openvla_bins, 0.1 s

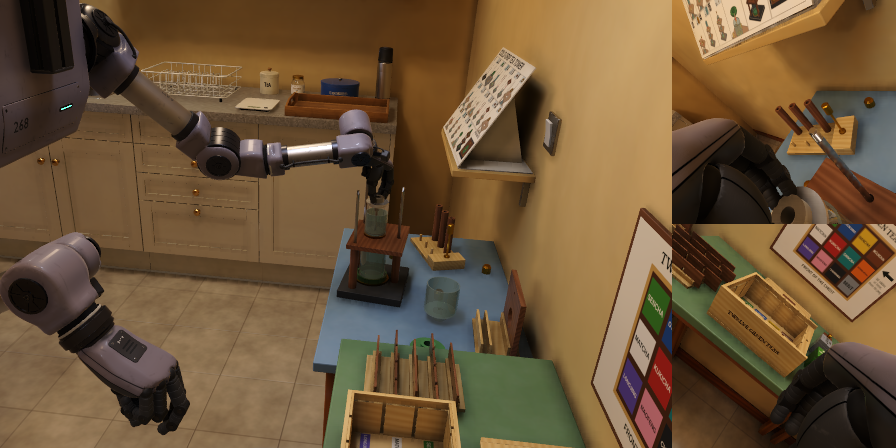R -239 251 743, -3 93 36, 100 6 -7, 24, tips 15 27 125, 22 66 125, 5 66 125, -11 40 66, -27 38 60. L 109 -72 1484, -5 90 43, -59 32 -74, 27, tips 15 -25 124, 22 -68 125, 5 -67 125, -12 -43 55, -28 -40 51. Base. Camera 792, 5 -91 -40

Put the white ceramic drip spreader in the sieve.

128 128 128 128 128 128 62 128 128 128 128 128 128 128 128 128 128 128 128 128 128 128 128 132 130 128 128 128 32 128 128 128 128 128 128 128 128 128 128 128 128 128 128 128 128 128 128
